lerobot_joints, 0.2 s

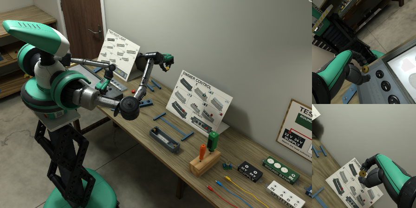R joints 71 61 -51 99 64 -60 12, 594 -281 1289, 35 -3 -94, 88 34 32, 18, tips 15 29 124, 23 62 125, 6 63 125, -10 43 56, -22 42 51. L joints 56 30 -74 77 89 -107 -132, 377 148 951, 0 0 -100, 100 0 0, 37, tips 15 -21 125, 24 -73 126, 7 -73 125, -10 -41 64, -22 -40 57. Torso joints 429. Base. Camera -494 -1367 2232, 53 57 -62, 74 -67 2
{"right_j1.pos": 70.7, "right_j2.pos": 61.4, "right_j3.pos": -51.3, "right_j4.pos": 98.9, "right_j5.pos": 64.3, "right_j6.pos": -59.5, "right_j7.pos": 11.7, "right_grip.pos": 19, "right_thumb_x.pos": 15.3, "right_thumb_y.pos": 29.1, "right_thumb_z.pos": 124.1, "right_index_x.pos": 23.3, "right_index_y.pos": 61.7, "right_index_z.pos": 125.3, "right_middle_x.pos": 6.4, "right_middle_y.pos": 63.0, "right_middle_z.pos": 124.8, "right_ring_x.pos": -10.2, "right_ring_y.pos": 42.6, "right_ring_z.pos": 55.9, "right_little_x.pos": -22.1, "right_little_y.pos": 42.3, "right_little_z.pos": 50.8, "left_j1.pos": 56.0, "left_j2.pos": 30.2, "left_j3.pos": -74.4, "left_j4.pos": 77.3, "left_j5.pos": 88.6, "left_j6.pos": -106.9, "left_j7.pos": -132.5, "left_grip.pos": 38, "left_thumb_x.pos": 14.9, "left_thumb_y.pos": -21.2, "left_thumb_z.pos": 124.7, "left_index_x.pos": 24.2, "left_index_y.pos": -73.0, "left_index_z.pos": 125.5, "left_middle_x.pos": 6.7, "left_middle_y.pos": -72.8, "left_middle_z.pos": 125.2, "left_ring_x.pos": -9.7, "left_ring_y.pos": -40.7, "left_ring_z.pos": 63.7, "left_little_x.pos": -21.5, "left_little_y.pos": -40.1, "left_little_z.pos": 57.0, "t1.pos": 429.4, "forward.pos": 0.0, "left.pos": 0.0, "turn_left.pos": 0.0}

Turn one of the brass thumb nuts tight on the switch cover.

{"right_j1.pos": 70.7, "right_j2.pos": 61.4, "right_j3.pos": -51.3, "right_j4.pos": 99.0, "right_j5.pos": 64.3, "right_j6.pos": -59.6, "right_j7.pos": 11.8, "right_grip.pos": 3, "right_thumb_x.pos": 14.3, "right_thumb_y.pos": 37.1, "right_thumb_z.pos": 122.1, "right_index_x.pos": 23.0, "right_index_y.pos": 58.1, "right_index_z.pos": 124.2, "right_middle_x.pos": 6.1, "right_middle_y.pos": 58.6, "right_middle_z.pos": 123.7, "right_ring_x.pos": -10.6, "right_ring_y.pos": 42.1, "right_ring_z.pos": 56.5, "right_little_x.pos": -21.7, "right_little_y.pos": 42.3, "right_little_z.pos": 50.6, "left_j1.pos": 54.9, "left_j2.pos": 31.7, "left_j3.pos": -72.3, "left_j4.pos": 78.5, "left_j5.pos": 90.2, "left_j6.pos": -105.2, "left_j7.pos": -127.4, "left_grip.pos": 38, "left_thumb_x.pos": 15.0, "left_thumb_y.pos": -21.8, "left_thumb_z.pos": 124.7, "left_index_x.pos": 24.2, "left_index_y.pos": -73.1, "left_index_z.pos": 125.5, "left_middle_x.pos": 6.7, "left_middle_y.pos": -73.2, "left_middle_z.pos": 125.2, "left_ring_x.pos": -9.7, "left_ring_y.pos": -40.4, "left_ring_z.pos": 65.2, "left_little_x.pos": -21.4, "left_little_y.pos": -40.4, "left_little_z.pos": 58.0, "t1.pos": 429.4, "forward.pos": 0.0, "left.pos": 0.1, "turn_left.pos": 0.0}
